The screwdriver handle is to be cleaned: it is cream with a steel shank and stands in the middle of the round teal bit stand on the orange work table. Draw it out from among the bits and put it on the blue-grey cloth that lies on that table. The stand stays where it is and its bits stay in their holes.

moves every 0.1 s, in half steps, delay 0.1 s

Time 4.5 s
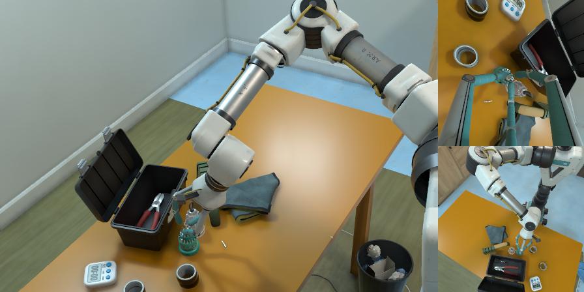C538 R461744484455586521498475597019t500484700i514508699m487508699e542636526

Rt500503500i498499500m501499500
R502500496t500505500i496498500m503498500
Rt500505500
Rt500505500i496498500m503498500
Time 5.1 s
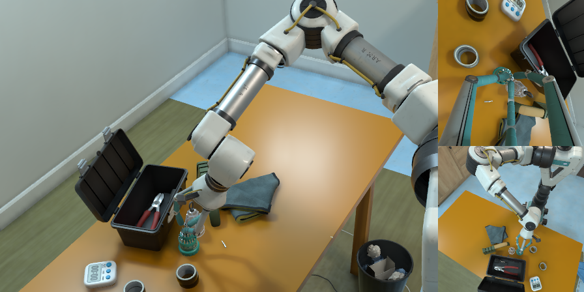C538 R461744484454586521498475597008t500491700i509505699m490506699e542636526

Rt500502500i496497500m503498500
Rt500503498i496497498m504498498
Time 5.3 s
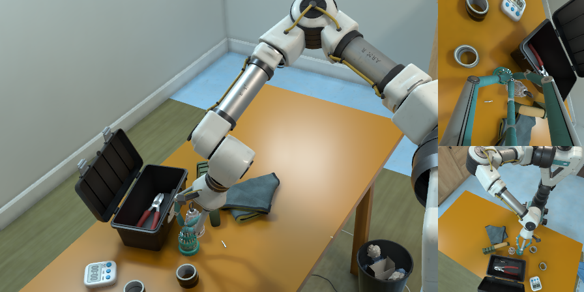C538 R461744484454586521498475597006t500493700i508505700m491505699e542636526

Rt500504498i495497497m505497498
hold
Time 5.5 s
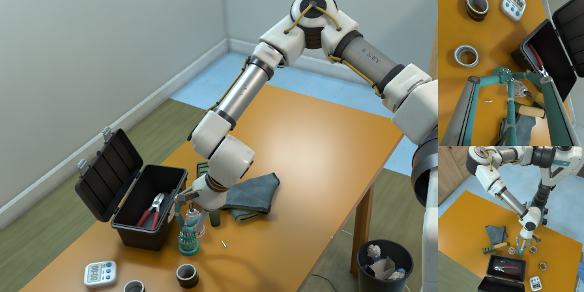C538 R461744484455586521498475597005t500493699i508504700m491505699e542636526

R500498498
R500488498
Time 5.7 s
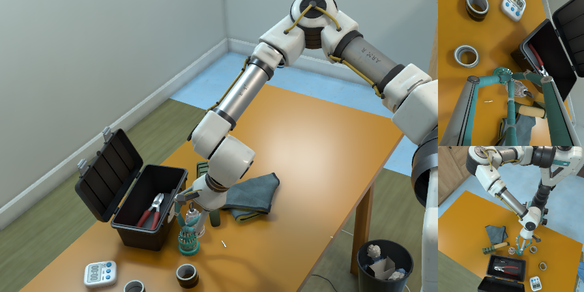C538 R461744484455586521498475597004t500493699i508504699m492505699e542636526

R500476498
R500462498
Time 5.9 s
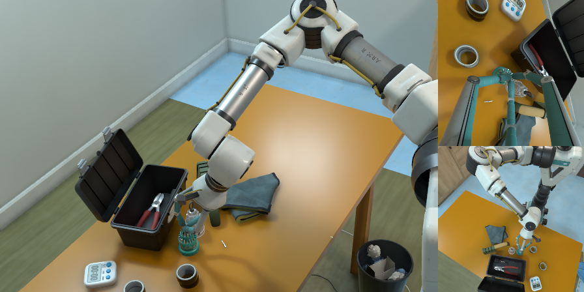C538 R461744484455586521498475597004t500493699i508504699m492505699e543635526

R502452498
R502442498
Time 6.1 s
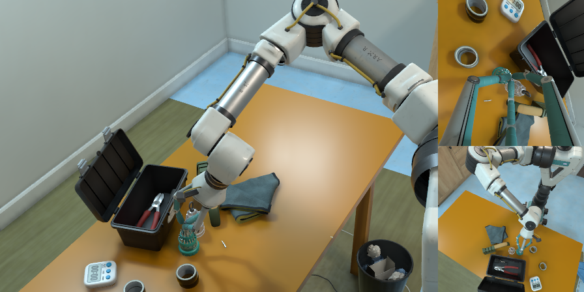C538 R461742484454586521498475597004t500493699i508504699m492505699e543634526

R502432498e529474509
R502426498
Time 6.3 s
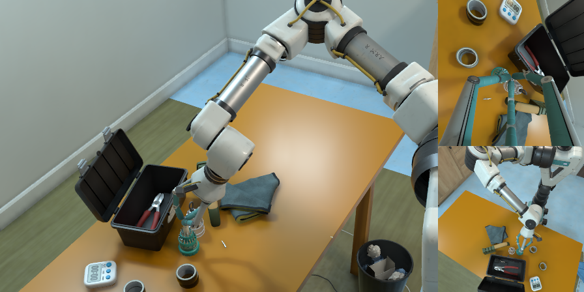C538 R461737484454586521498475597004t500493699i508504699m492505699e545632527

R502422498i495499498
R510420501
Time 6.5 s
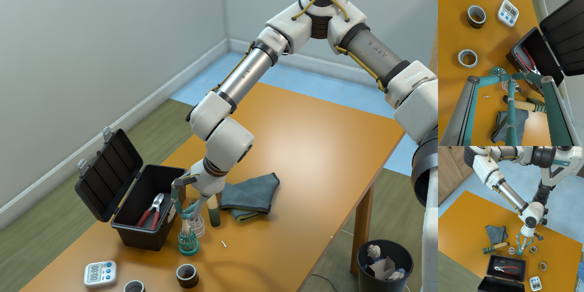C538 R461732484454586521498475597004t500493699i508504699m492505699e547629527

R520418502
R541428506e558474522
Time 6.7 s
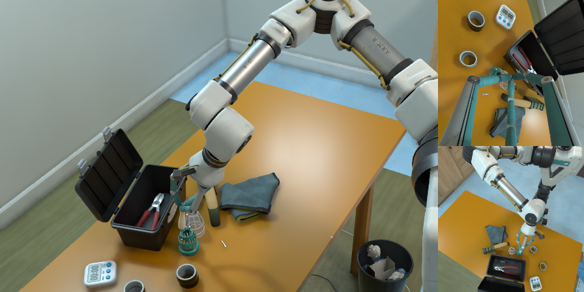C538 R461725484454586521498475597004t500494699i507505699m491505699e549627527

R557440508e567482529
R559456510
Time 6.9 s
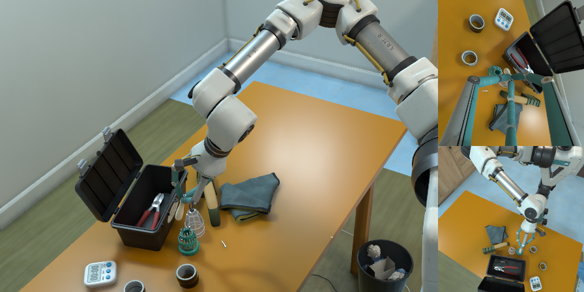C538 R465718485454586521498475597004t500494699i506505698m491505699e556623530

R549470507i497498499m505496498
R530484503
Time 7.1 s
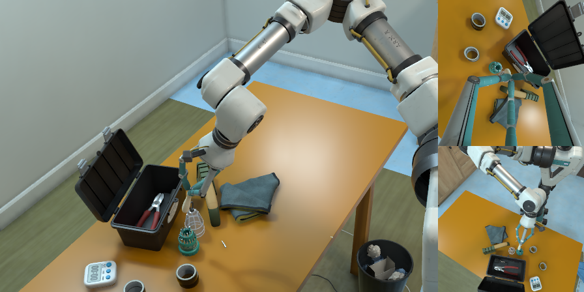C538 R470715486454586521498475597004t500494699i506505698m491505699e560622531

R516492500
hold
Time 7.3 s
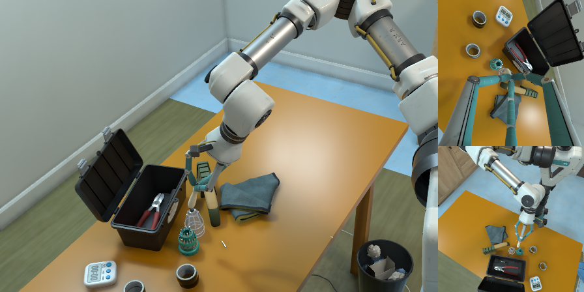C538 R472713486454586521498475597004t500494699i507505699m492505699e562622532

hold
hold
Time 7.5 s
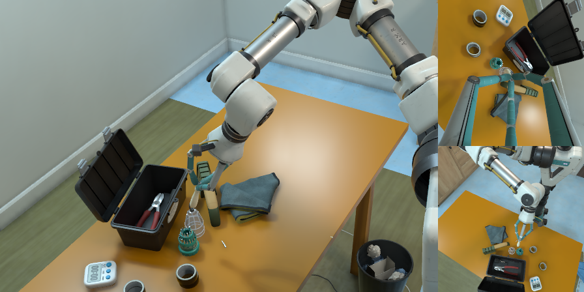C538 R472713486454586521498475597004t500494699i507505699m492505699e562622532

hold
R511506511502498504500
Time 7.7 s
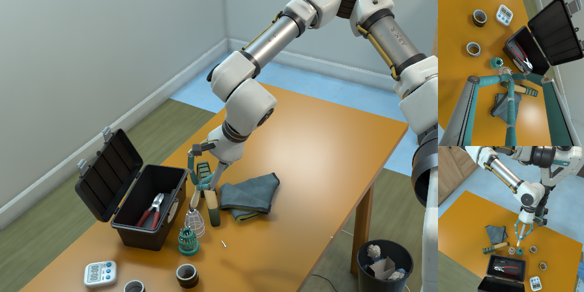C538 R472713486454586521498475597004t500494699i507505699m492505699e562622532

R525516528505498508500
R545528552505496514500
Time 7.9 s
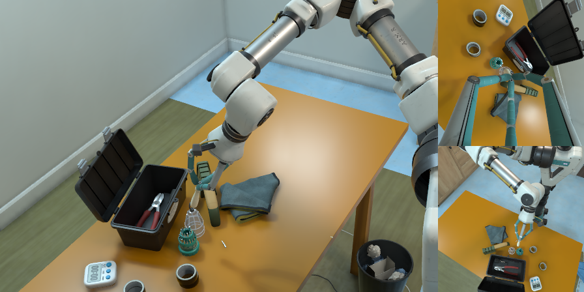C538 R473713487454586522498475597004t500494699i507505699m492505699e563622532

R561536570508496519500e603552562
R573544583510494523500e628572570
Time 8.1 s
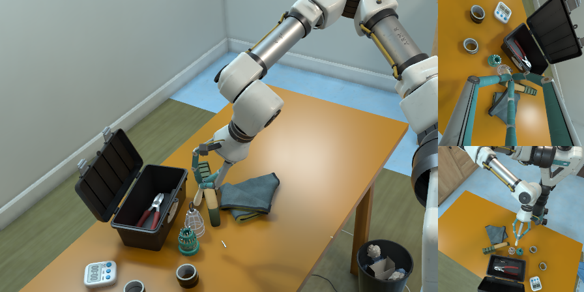C538 R476716492450584523498473596004t500494699i507505699m492505699e571625538

R577548591511494525500
R580550593511494525500
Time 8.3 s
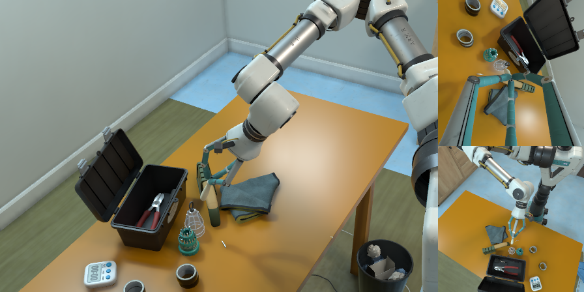C538 R482719499444580524498470595004t500494699i507505699m492505699e582632543

R579548591511494525500
R577546585510496523500
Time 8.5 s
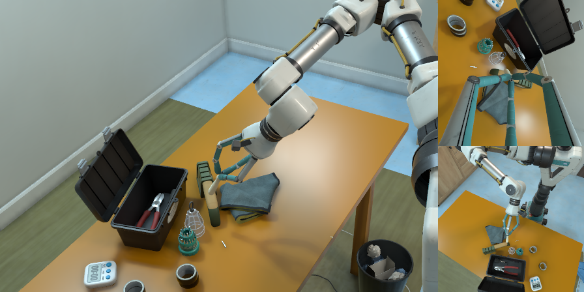C538 R488723507438575525499468595004t500494699i507505699m492505699e596641548

R570542577510496521500
R563544570510496521500
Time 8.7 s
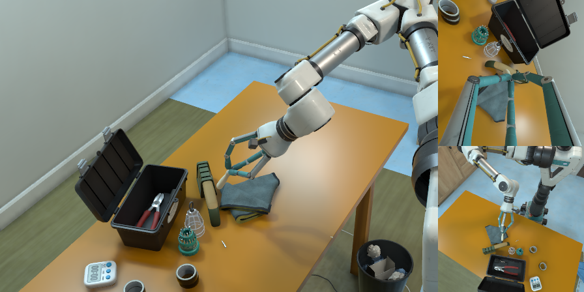C538 R494726515433570526500465594004t500494699i507505699m492505699e611652550

R561548570510496521500i498498499e706708447
R559554568510496521500e697696418
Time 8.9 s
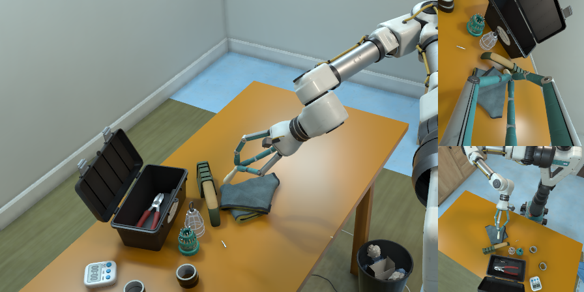C538 R499729520429565526501463593004t500494699i507505699m492505699e627668548

R555566567510498519500e673660404
R548578558510498515500e635632400
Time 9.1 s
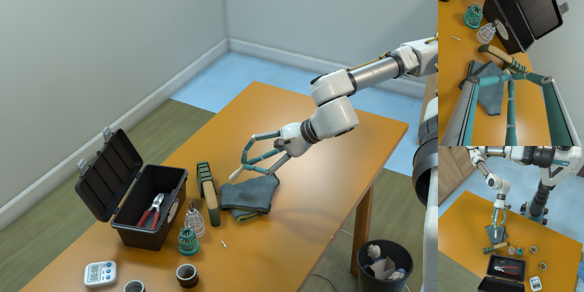C538 R502732524426561527501461592004t500494699i507504699m492505699e634676544

R532582537e594608416
R520580516505500506500e559594430
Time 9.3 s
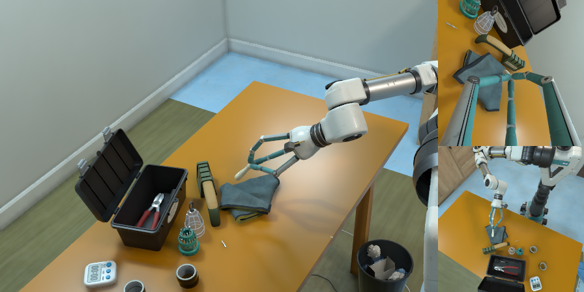C538 R507739531422556528503459591004t500494699i507504699m492505699e649691534

R516566500e544576439
R519554490e539558446
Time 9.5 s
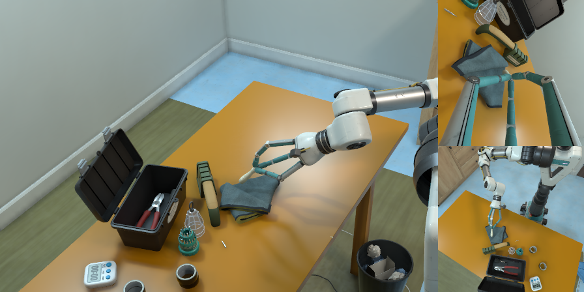C538 R508745532421555528503458591004t500494699i507504699m492505699e653698529

R523544490e539546448
R521540490e537546446
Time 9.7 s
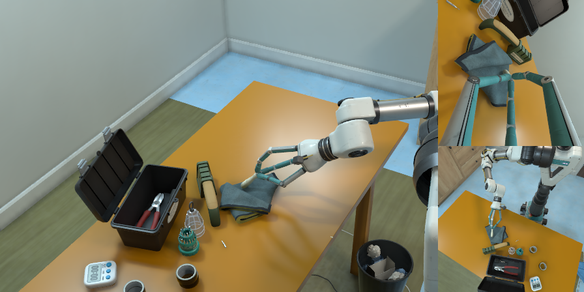C538 R510749531421554529504457590004t500494699i507504699m492505699e655703525

R517538492e531540451
R513536493e526536455
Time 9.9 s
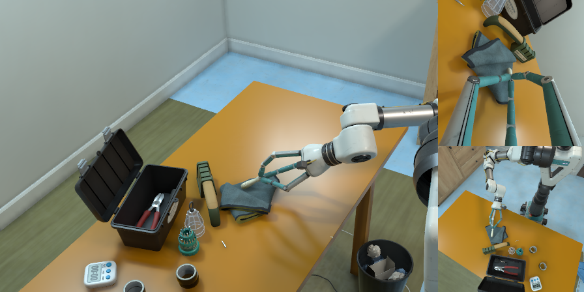C538 R512752531421554529504457590003t500494699i507504698m492505699e658707520

R509532493e520530462
R506528495i497500500e515524468
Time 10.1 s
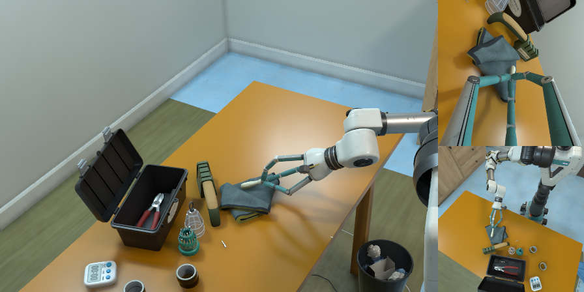C538 R513754530421554529504457590003t500494699i507504698m492505699e659708519

R502520496e512516479
Re507504491
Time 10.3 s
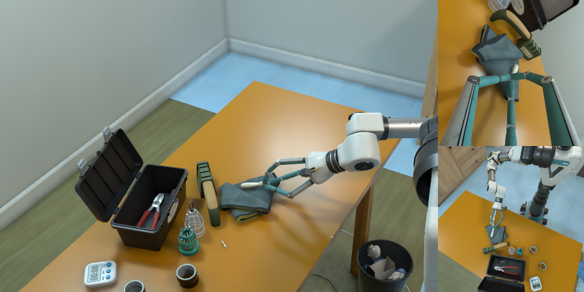C538 R514757530421554529504457590004t500494699i507505699m492505699e660712515

Re506498497
R498502498
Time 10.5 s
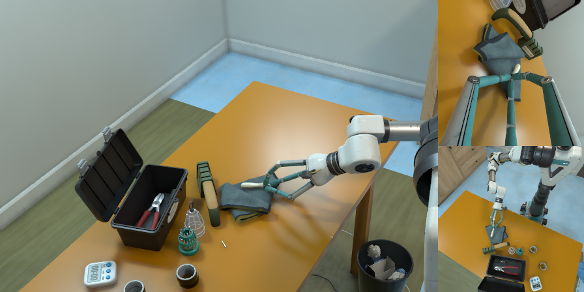C538 R514758530421554529504457590004t500494699i507505699m492505699e660712514

hold
hold
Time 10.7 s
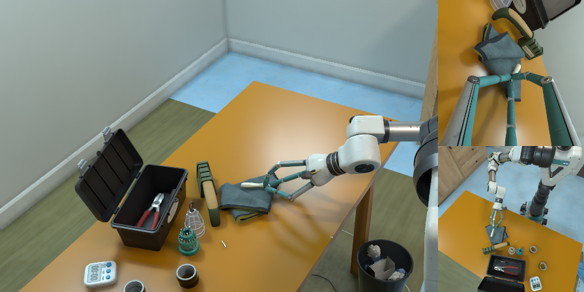C538 R514758530421554529504457590004t500494699i507505699m492505699e660712514

hold
Rt500503499i498498499
R496502498
R494502499
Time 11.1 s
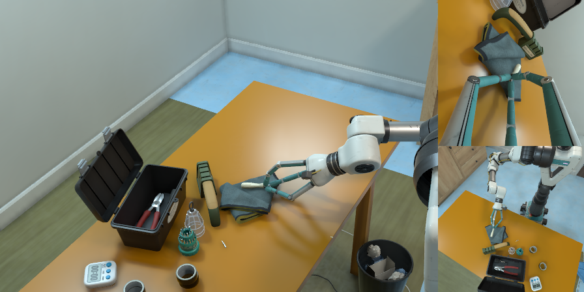C538 R514758530421554529504457590004t500493699i507505699m492505699e660712514

Rt500504499i496497499m504498499
R496502500
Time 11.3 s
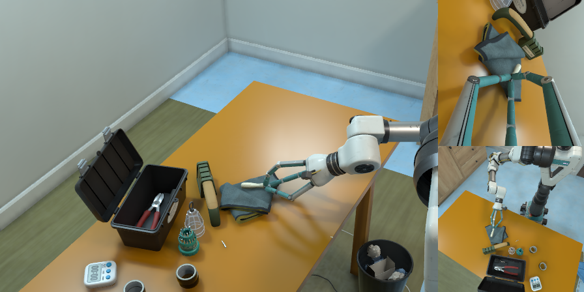C538 R514758530421554529504457590004t500493699i507504699m492505699e660712514

hold
hold
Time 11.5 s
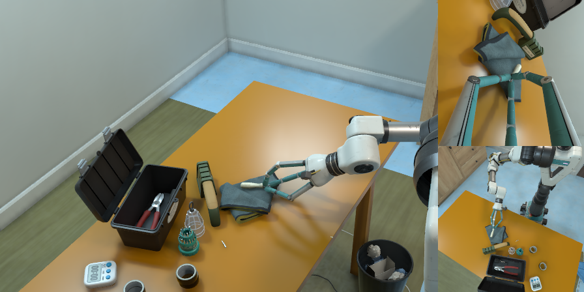C538 R514758530421554529504457590004t500494699i507504699m492505699e660712514

hold
R498498498500498500500m504497498
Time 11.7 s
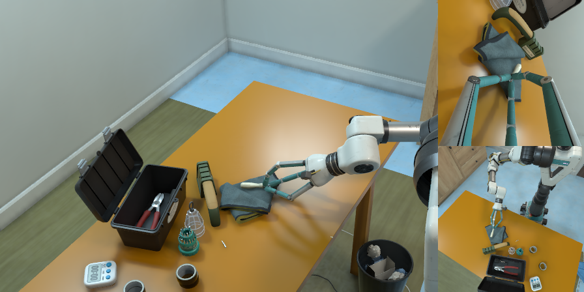C538 R514758530421554529504457590004t500494699i507504699m492505699e660712514

R498496498t500496499i502501499m498500499
R498494498t500483500i513507500m488506500
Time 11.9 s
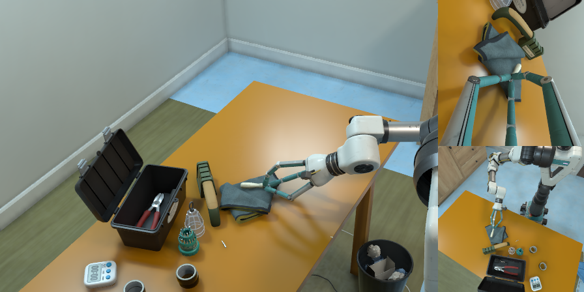C538 R514758530421554528503457590004t500494699i507504699m492505699e660712515

R498492498t500477501i520512501m481511501
R502486496t500480501i518510501m483510501
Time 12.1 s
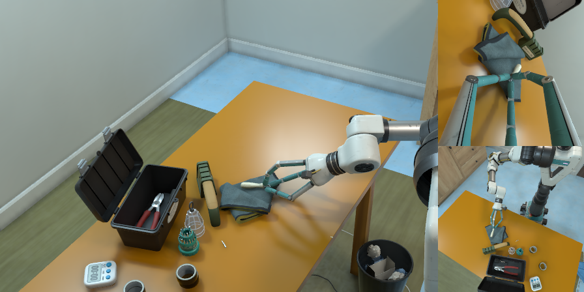C538 R514758530421554528503458591012t500488699i510506699m488506699e660711515

R506478495i510506500
R509470493
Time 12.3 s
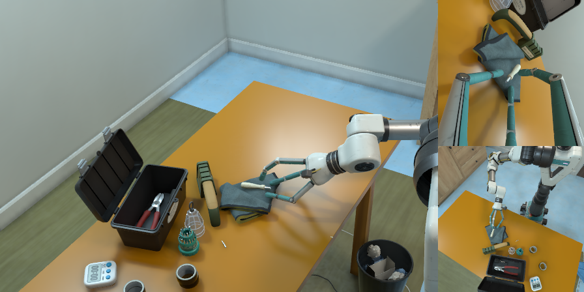C538 R514757530421554528503458590049t500469700i527515700m473515700e661710515

R511464493500500498500t500499500
R510460495497500494500
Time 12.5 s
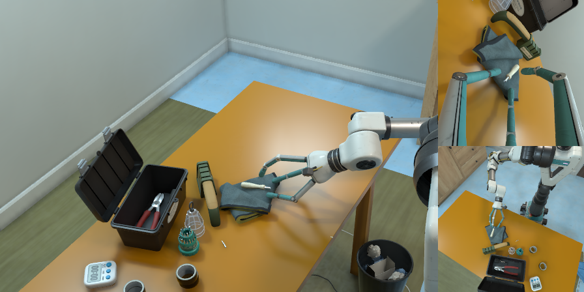C538 R515754529421554528503458591052t500468700i528516699m472516700e662709515

R508456495495500486500
R504446496492500481500
